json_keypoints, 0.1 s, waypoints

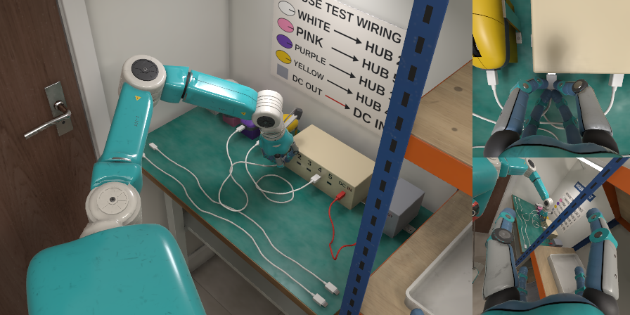R 337 -195 380, 20 97 -15, 97 -21 -9, 126, tips 0 -73 123, 72 0 123, 0 72 123, -72 0 123. L 509 494 56, 28 13 -95, 89 -40 21, 7, tips 0 14 122, 15 0 124, 0 -7 122, -7 0 122. Base. Camera 31 -413 1011, 26 68 -68, 93 -37 0
{"right": {"points": [313.3, -311.7, 398.1, 265.7, -180.0, 386.4, 407.9, -210.8, 373.2], "thumb": [0.0, -72.6, 123.2], "index": [72.4, 0.0, 123.3], "middle": [0.0, 72.4, 123.3], "ring": [-72.4, 0.0, 123.3]}, "left": {"points": [475.2, 477.8, 169.7, 521.4, 488.3, 58.6, 496.9, 499.3, 52.9], "thumb": [0.0, 13.9, 122.3], "index": [15.4, 0.0, 123.6], "middle": [0.0, -7.0, 122.1], "ring": [-7.4, 0.0, 121.9]}, "base": [0.0, 0.0, 0.000]}

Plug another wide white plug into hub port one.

{"right": {"points": [314.6, -311.5, 398.7, 266.9, -179.9, 386.9, 409.1, -210.7, 373.4]}, "left": {"points": [477.3, 478.6, 169.1, 520.8, 490.7, 57.5, 503.0, 498.7, 53.2], "thumb": [0.0, -20.2, 91.2], "index": [-29.6, 0.0, 70.6], "middle": [0.0, 34.0, 69.1], "ring": [33.5, 0.0, 69.9]}, "base": [-0.5, 0.0, -0.001]}
